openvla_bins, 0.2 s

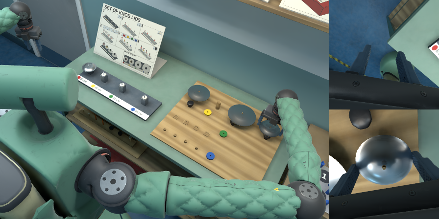R 507 89 1337, -4 63 77, 82 46 -34, 99. L -679 -324 1450, -4 64 77, 99 11 -4, 48. Base. Camera 1124, 4 -64 -77

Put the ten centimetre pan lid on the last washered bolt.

129 123 123 128 128 128 206 128 128 128 128 128 128 112 128 128 128
